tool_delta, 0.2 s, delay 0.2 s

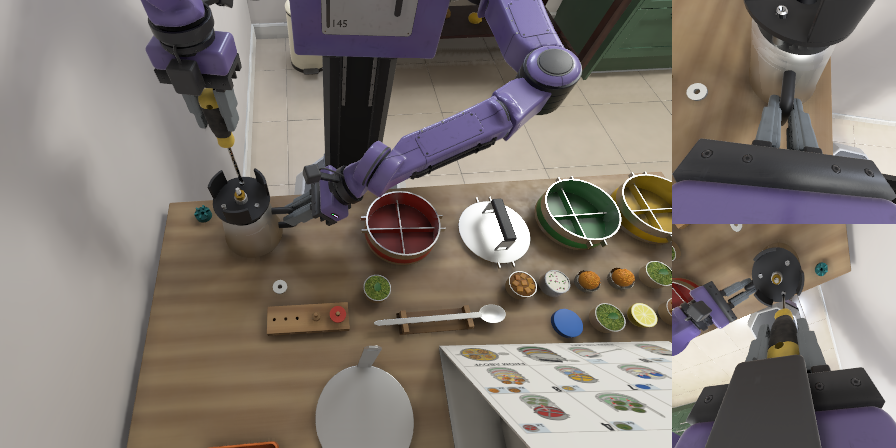R -172 383 401, 0 100 -1, -99 1 14, 33. L -81 613 373, -77 64 -4, -6 0 100, 14. Base. Camera 674, 1 87 50, 100 -1 0

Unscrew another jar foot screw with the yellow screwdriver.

R500500503500500511467 L500500500500500500486 B500500500
